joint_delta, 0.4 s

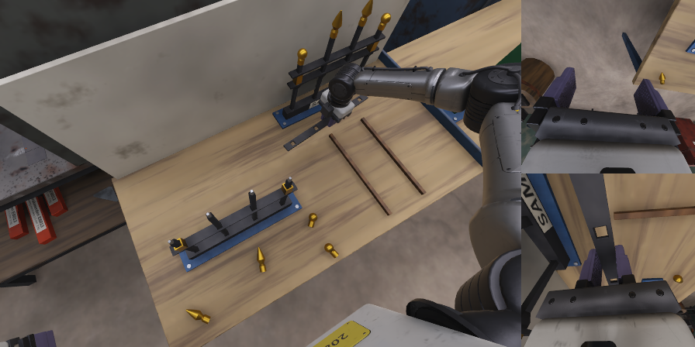R joints 67 60 -99 79 83 -59 -74, 504 -469 116, 0 0 -100, -100 -10 0, 25. L joints -23 59 18 126 62 -100 23, 304 461 238, 0 0 -100, 0 -100 0, 94. Torso joints 472. Base. Head -30 69. Camera 209 -28 815, 32 -18 -93, -50 -87 0

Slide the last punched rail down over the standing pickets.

R566520485685460427670475 L501500499500500500500500
